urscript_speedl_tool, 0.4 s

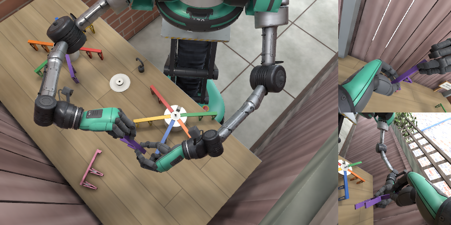R -122 705 196, 50 77 -39, 86 -40 32, 0, tips 16 42 123, 21 54 125, 3 58 126, -10 40 66, -21 39 60. L -89 784 171, -83 34 43, 46 -1 89, 9, tips 15 -34 124, 21 -58 126, 3 -58 125, -9 -40 66, -21 -39 60. Base. Camera 1023, 0 94 35, 100 0 0

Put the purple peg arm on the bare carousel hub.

speedl(in_tool([0.000, 0.000, 0.000, 0.00, 0.00, 0.00]), a=5) # right
rq_move(231) # right
set_thumb([-0.001, -0.022, 0.002]) # right
set_index([-0.001, 0.021, 0.001]) # right
set_middle([0.001, 0.018, 0.001]) # right
set_ring([0.000, 0.000, 0.000]) # right
set_little([0.000, 0.000, 0.000]) # right
speedl(in_tool([0.000, 0.000, 0.000, 0.00, 0.00, 0.00]), a=5) # left
rq_move(255) # left
set_thumb([0.000, 0.000, 0.000]) # left
set_index([0.000, 0.000, 0.000]) # left
set_middle([0.000, 0.000, 0.000]) # left
set_ring([0.000, 0.000, 0.000]) # left
set_little([0.000, 0.000, 0.000]) # left
set_base([0.000, 0.000, 0.000])
